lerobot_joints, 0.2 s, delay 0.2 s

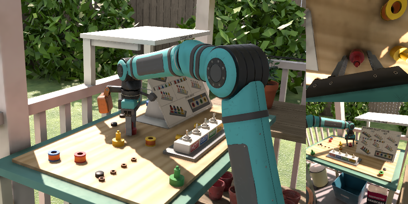R joints 1 16 89 0 75 -51, 810 -13 29, 0 0 -100, -77 64 0, 59. Base. Camera -384 609 517, 83 -49 -27, -51 -86 2
{"j1.pos": 1.0, "j2.pos": 15.7, "j3.pos": 88.8, "j4.pos": 0.0, "j5.pos": 75.4, "j6.pos": -50.9, "grip.pos": 54, "forward.pos": 0.0, "left.pos": 0.0, "turn_left.pos": 0.0}

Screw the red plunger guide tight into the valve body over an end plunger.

{"j1.pos": 1.0, "j2.pos": 15.7, "j3.pos": 88.8, "j4.pos": 0.0, "j5.pos": 75.4, "j6.pos": -50.9, "grip.pos": 35, "forward.pos": 0.0, "left.pos": 0.1, "turn_left.pos": 0.0}
